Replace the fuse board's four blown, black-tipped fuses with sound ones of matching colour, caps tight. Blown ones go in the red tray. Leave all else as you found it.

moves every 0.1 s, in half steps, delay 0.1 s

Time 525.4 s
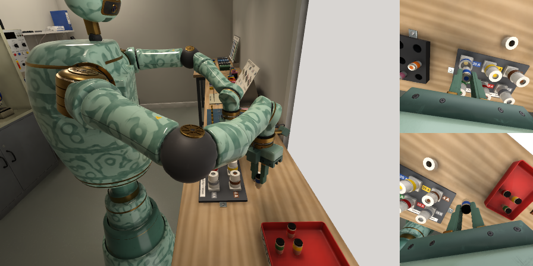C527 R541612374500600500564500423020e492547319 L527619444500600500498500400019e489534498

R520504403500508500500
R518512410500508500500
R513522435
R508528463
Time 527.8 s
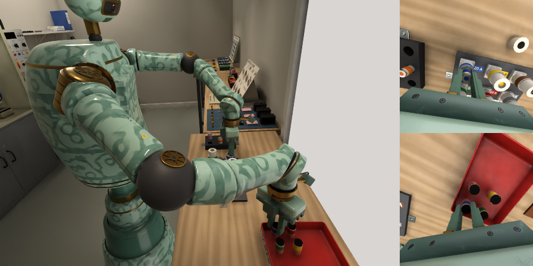C527 R546632351500600500559500419020e487554315 L528627444500600500498500400019e489540496

L500502500
hold
hold
R500500500500500500514 L498498500500500500519
R500494500 L498494500
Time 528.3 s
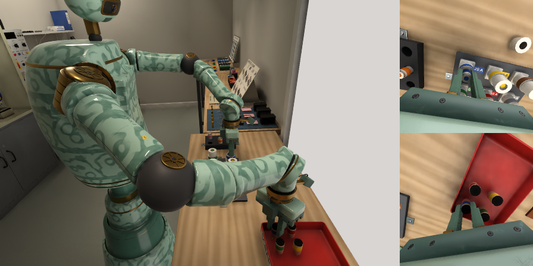C527 R546633351500600500559500419020e487555316 L528628444500600500498500400019e489540496

R500472500 L500470502
R500448508 L500446510
R499444541500496500500e514472505 L495442540
R499454572500490500520e531482526 L493452574
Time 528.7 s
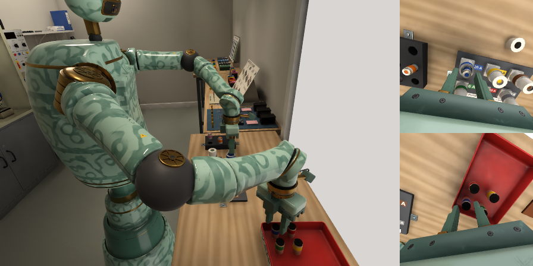C527 R546627351500600500559500419034e487553315 L528622445500600500498500400038e489536498

R502472594498488500500 L493468594
R503490600498488500500 L493480600
R501498600500486502500 L493486600
R501498600500486500500 L493488600
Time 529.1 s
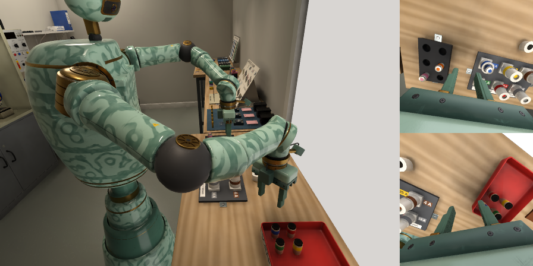C527 R547621370500600500565499424054e494551323 L527614464500600500498500400038e484529515

R501498600500488500500 L493490602
R502500602500488500500 L493492602500500500500
R502502602502488500500 L493494600
R501504598502486500500 L494494596
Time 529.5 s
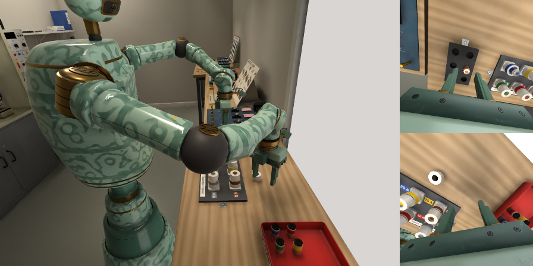C527 R547621393500600499572500431054e502554338 L525612487500600500498500400038e476526531

R501522590500488500500 L494498579
R500540578500490498500 L495500559
R499550548 L497498530
R500548518502498500500 L498498509
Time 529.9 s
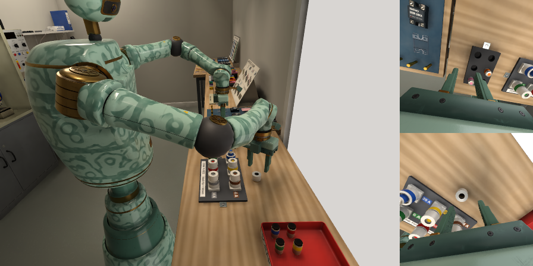C527 R548627415500600500579500438054e506559358 L524612506500600499498499400038e469525540

R500528502
R500508498
hold
hold
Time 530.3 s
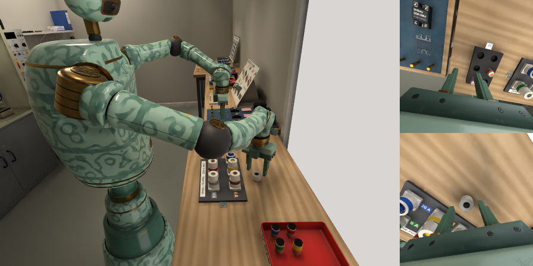C527 R548632415500600500579500439054e506561359 L524612506500600500498500400038e469525540

R500514498
R500528500500500500490
R500528500
R500522500
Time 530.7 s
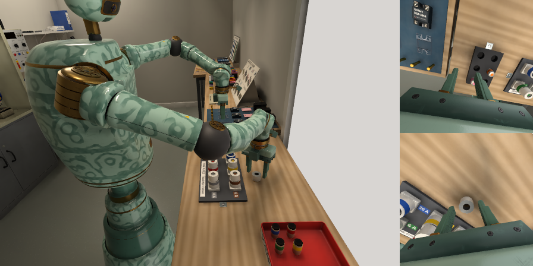C527 R548636416500600500579500439054e505563360 L524612506500600500498500400038e469525540

R498514500
R498504499
hold
R500498500500500500460
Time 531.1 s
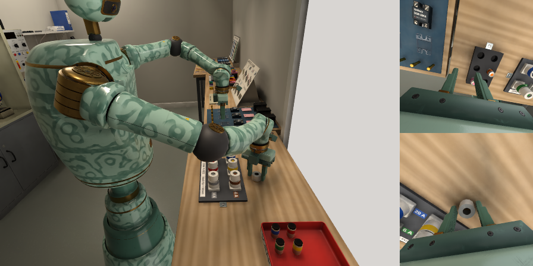C527 R548639416500600500579500439044e504565361 L524612506500600500498500400038e469525540

R500500500500500500460
R500500500500500500490
R498500499500500500490
R498494500500500500490
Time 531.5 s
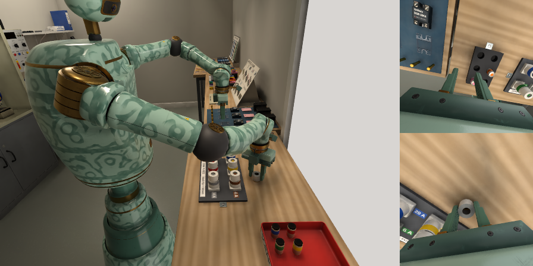C527 R548639416500600500579500439034e504565361 L524612506500600500498500400038e469525540

R500472500
R500446500e511468485
R495422503e516456482
R490410511e515452486
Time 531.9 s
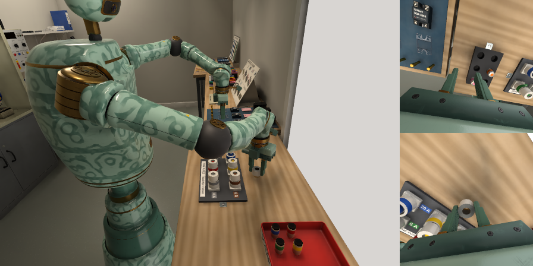C527 R548628416500600500579500439034e507559358 L524612506500600500498500400038e469525540

R474422531
R455442554
R444468569
R440488576
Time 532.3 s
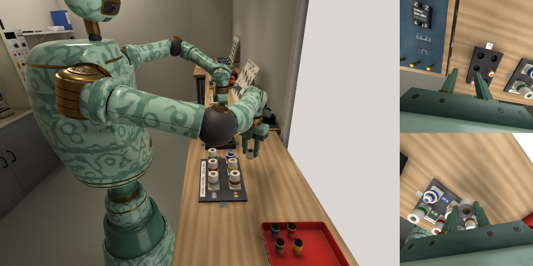C527 R541616424500600500579500439034e509553359 L524612506500600500498500400038e469525540

R438500578
R441506573
R457516553
R474524531
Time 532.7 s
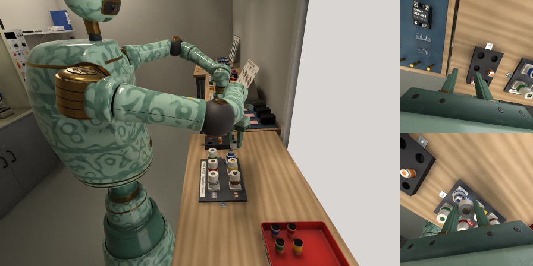C527 R528617442500600500579500439034e509554372 L524612506500600500498500400038e469525540

R489518513
hold
hold
hold
hold
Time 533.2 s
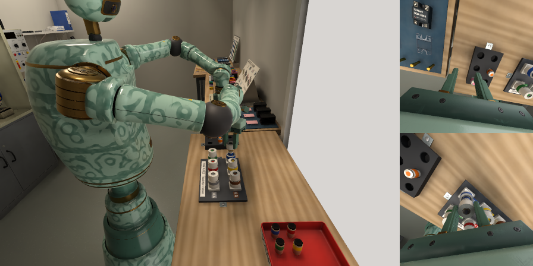C527 R526619443500600500579501439034e508555374 L524612506500600500498500400038e469525540

hold
R500500498
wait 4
R500500500
R500504500
R500508500
R500510498500500498500
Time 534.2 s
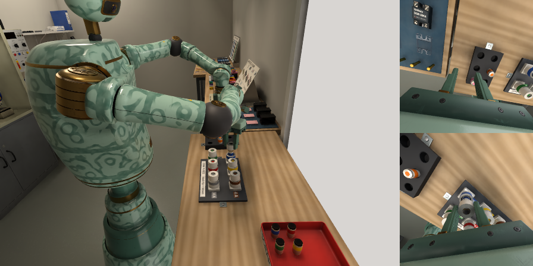C527 R527620443500600500579501439034e508556374 L524612506500600500498500400038e469525540

R500510498
R498510500
R498510500
R498510500
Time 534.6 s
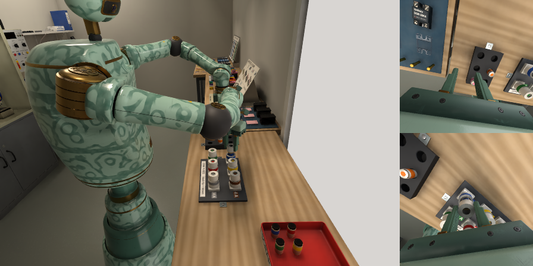C527 R527623443500600500579500439034e508557374 L524612506500600500498500400038e469525540

R500510500
R500510500
R498508500
R501506496498532500500
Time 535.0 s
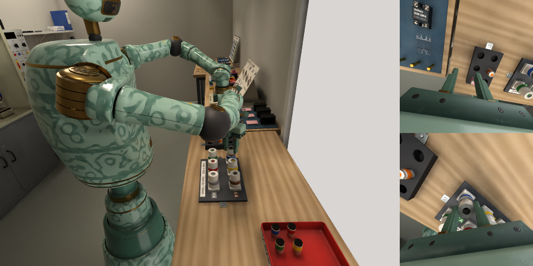C527 R526625444500600501579501439034e507559375 L524612506500600500498500400038e469525540

R499506496498578500500
R499506496498604500500
R499506496498610500500
R499506496498610500500
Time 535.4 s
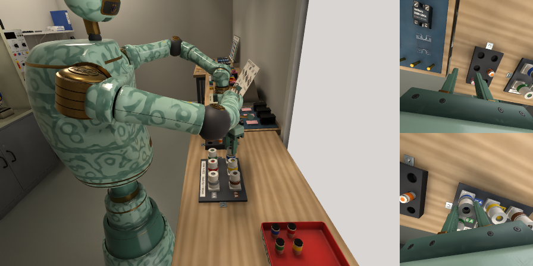C527 R527625444500600501541501409034e507557375 L524612506500600500498500400038e469525540

R499506496498610500500
R499506496498610500500
R499506496500610502500e505482503
R499506496500610502500
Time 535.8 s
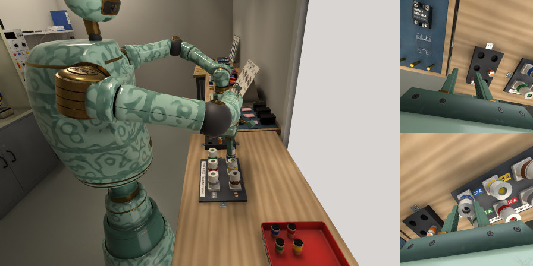C527 R527625444501600501451501413034e509554375 L524612506500600500498500400038e469525540

R499504496498610500500
R499504496498612500500
R499504496500612502500
R499504496500610502500
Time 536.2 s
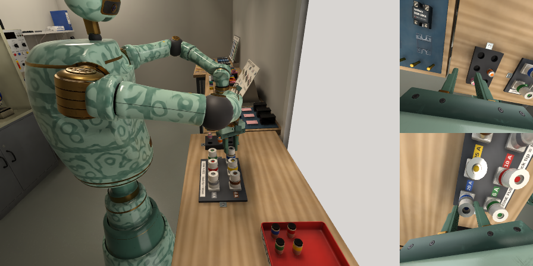C527 R527626444501600500402501479034e509550376 L524612506500600500498500400038e469525540

R497504497500610502500
R497504497500610500500
R497504497500610502500
R497504497500610502500
